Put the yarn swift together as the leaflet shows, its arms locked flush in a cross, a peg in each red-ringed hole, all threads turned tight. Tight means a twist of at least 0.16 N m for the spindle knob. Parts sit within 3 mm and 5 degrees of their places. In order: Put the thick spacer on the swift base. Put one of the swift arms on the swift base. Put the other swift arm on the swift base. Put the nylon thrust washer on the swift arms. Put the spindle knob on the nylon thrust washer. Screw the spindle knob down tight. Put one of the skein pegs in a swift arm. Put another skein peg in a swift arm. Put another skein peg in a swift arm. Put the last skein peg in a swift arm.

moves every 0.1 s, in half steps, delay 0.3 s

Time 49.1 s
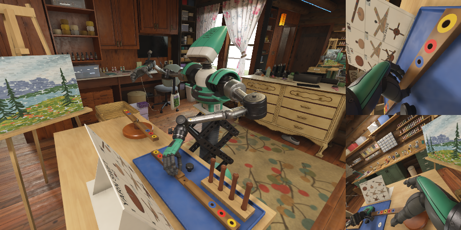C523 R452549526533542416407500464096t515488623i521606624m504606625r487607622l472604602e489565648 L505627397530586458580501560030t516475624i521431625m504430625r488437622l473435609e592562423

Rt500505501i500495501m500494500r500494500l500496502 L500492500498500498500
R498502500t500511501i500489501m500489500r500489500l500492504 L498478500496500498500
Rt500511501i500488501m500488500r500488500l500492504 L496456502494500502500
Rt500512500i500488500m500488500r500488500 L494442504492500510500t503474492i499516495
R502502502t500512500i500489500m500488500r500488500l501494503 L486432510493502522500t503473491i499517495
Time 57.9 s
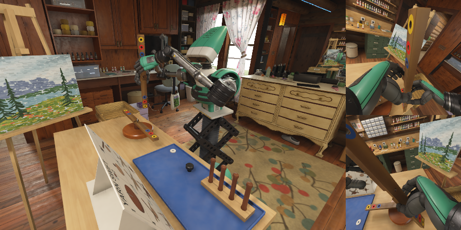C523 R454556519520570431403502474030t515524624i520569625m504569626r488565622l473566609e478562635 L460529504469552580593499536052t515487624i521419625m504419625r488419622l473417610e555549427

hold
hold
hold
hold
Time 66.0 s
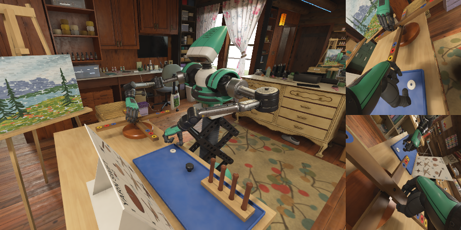C523 R437609489474594478558497418030t515524624i521569625m504569626r488565622l473566609e471574591 L503621439500600500590500457023t516480606i517426608m506456574r490460566l479461560e605555426

R502514502
R500514500
R500514500
R500510500500500500500
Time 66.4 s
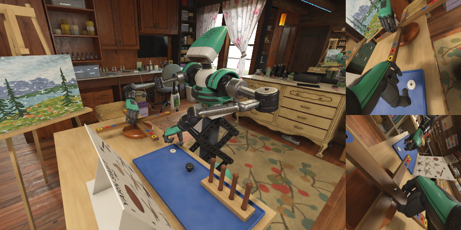C523 R437613489474594479558498418030t515524624i521569625m504569626r488565622l473566609e471574591 L503621439500600500590500457023t516480606i517426608m506456574r490460566l479461560e605555426

hold
hold
hold
hold
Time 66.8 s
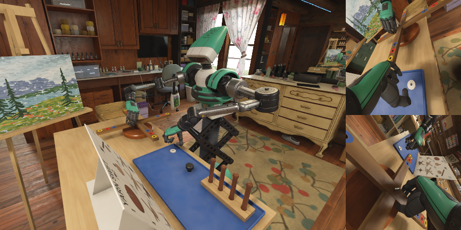C523 R437615489474594478558497418030t515524624i521569625m504569626r488565622l473566609e471575591 L503621439500600500590500457023t516480606i517426608m506456574r490460566l479461560e605555426

R500502502t499513497i500493499m501496499r500498499
Rt500501500i500499500m500499500r500499500
Rt500499500i500501500m500501500r500501500l500501500
Rt500498500i500501500m500501500r500502500l500502500
Rt500498500i500502500m500502500r500503500l500503500
Rt500498500i500503500m500503500r500504500l500504500
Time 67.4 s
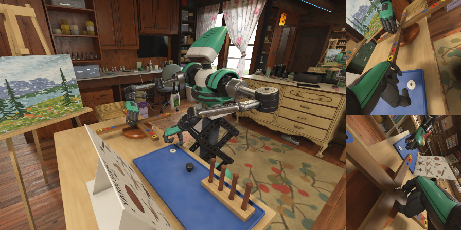C523 R437615489474594478558497418033t515522625i521570626m504570626r488565622l473566609e471575591 L503621439500600500590500457023t516480606i517426608m506456574r490460566l479461560e605555426

Rt500493499i500508499m500508499r500510500l500513500
Rt500492499i500508499m500509499r500513500l500514500
Rt500494500i500506500
Rm500503500
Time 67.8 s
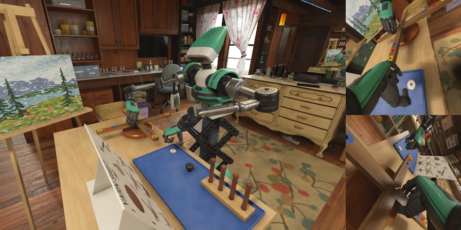C523 R437615489474594478558497418038t515520625i521573626m504573626r488569622l473569609e471575591 L503621439500600500590500457023t516480606i517426608m506456574r490460566l479461560e605555426

hold
Rl500501500
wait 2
R500482500 L500520502
R500460504498502502500 L498538502
